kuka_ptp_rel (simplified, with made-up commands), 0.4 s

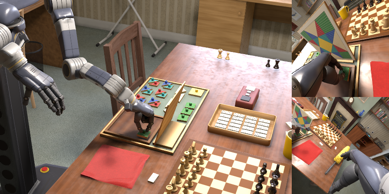R joints 96 67 -38 111 81 -108 -1, 324 -449 362, 0 0 -100, 100 0 0, 96, tips 15 -12 123, 21 106 124, 4 106 125, -13 107 122, -28 104 102. L joints -48 41 12 56 -42 -81 69, 542 -64 55, 0 0 -100, -86 -50 0, 0, tips 15 -36 124, 16 -59 126, 6 -44 66, -10 -42 59, -21 -41 53. Torso joints 585. Base. Camera 873 -1413 1024, -20 84 -51, 97 25 2

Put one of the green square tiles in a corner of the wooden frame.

L: PTP_REL {A1 0.29, A2 2.01, A3 -0.39, A4 -3.63, A5 -1.14, A6 -0.78, A7 0.55}
L: GRIP(0.0)
